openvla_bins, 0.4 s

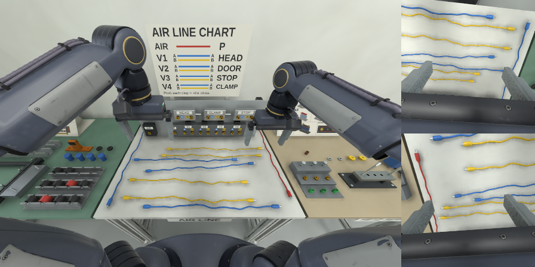R 224 29 473, 0 74 67, -100 1 -1, 110. L -149 7 400, 0 74 67, -100 1 -1, 110. Base. Camera 626, 0 -74 -67

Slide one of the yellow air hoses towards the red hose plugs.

145 114 146 167 118 124 162 97 122 158 159 135 132 162 128 128 128
